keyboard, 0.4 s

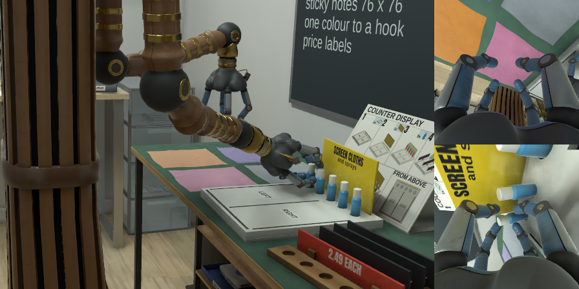R 300 468 1735, 80 45 39, -60 64 48, 47, tips 0 -33 179, 33 0 178, 0 34 179, -33 0 179. L 40 371 1926, 0 100 0, 100 0 9, 60, tips 0 40 179, 40 0 179, 0 -40 179, -40 0 179. Base. Camera 548, 1 23 97, 100 -4 0

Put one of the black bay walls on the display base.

R> a18 r36 s13 x1
